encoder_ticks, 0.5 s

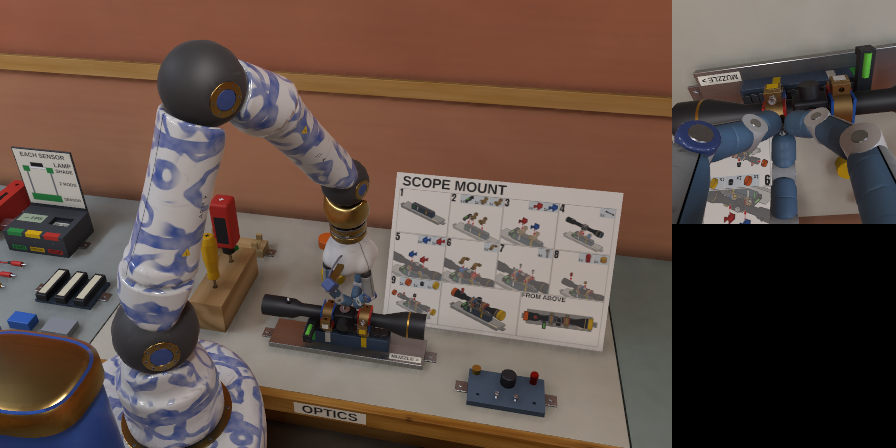R joints 57 14 22 129 -7 34 -81, 350 -206 154, 8 -3 -100, 63 78 3, 4, tips 0 -11 145, 8 4 146, -9 5 146. Torso joints 577. Base. Camera -491 -384 915, 80 19 -57, 22 -98 -3
2695,2202,2304,3521,1969,2432,1130,4,0,-11,145,8,4,146,-9,5,146,577,0,0,2048

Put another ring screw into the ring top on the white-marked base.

2644,2234,2347,3586,1922,2342,1180,0,0,-6,143,2,-1,142,-3,1,142,577,0,0,2048
